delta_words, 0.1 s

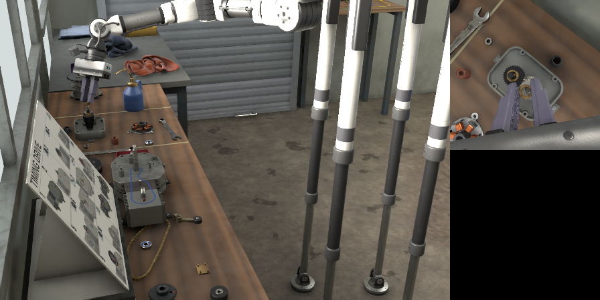R -439 582 1577, -18 89 -43, -92 -1 38, 16. Base. Camera 690, 0 43 90, 100 0 0

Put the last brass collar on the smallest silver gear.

R down 5 near 1 close 16 B500500500
